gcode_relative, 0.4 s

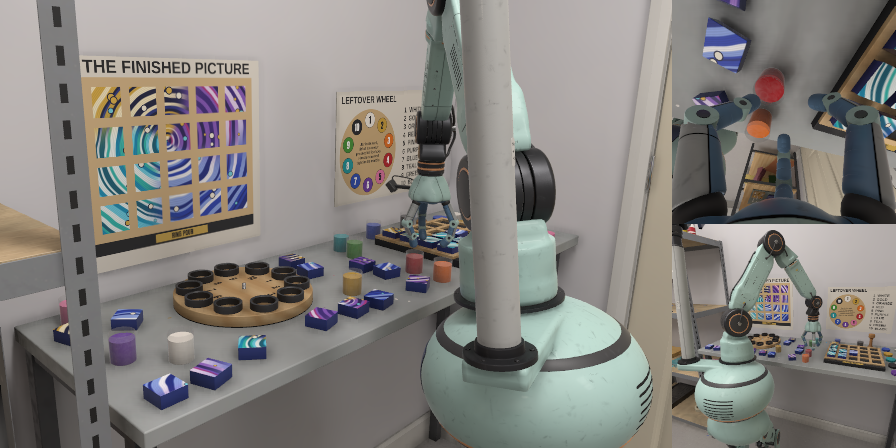R 232 -335 926, -1 0 -100, -40 -92 0, 61, tips 0 -38 146, 34 20 146, -33 19 147. Base. Camera -272 890 1297, 50 -83 -25, -85 -52 2

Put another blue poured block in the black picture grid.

G91 G1 X11.1 Y109.4 Z-0.1 A-0.1 B-0.2 C3.5 S61.0
